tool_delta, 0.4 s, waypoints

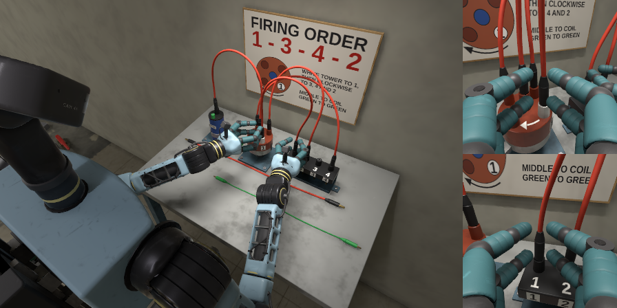R 154 665 657, 41 7 91, 91 -4 -41, 15, tips 18 -16 131, 19 15 131, -19 15 131, -19 -16 131. L 34 633 704, 82 5 57, 57 2 -82, 15, tips 18 16 131, 19 -15 131, -19 -15 131, -19 16 131. Base. Camera 799, -5 72 69, 100 7 0

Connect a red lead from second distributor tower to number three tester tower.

R497513446534452479506t500498500i500504500m500503500r500498500 L490463447489443517504t500502500i500498500m500498500r500503500 B500500500
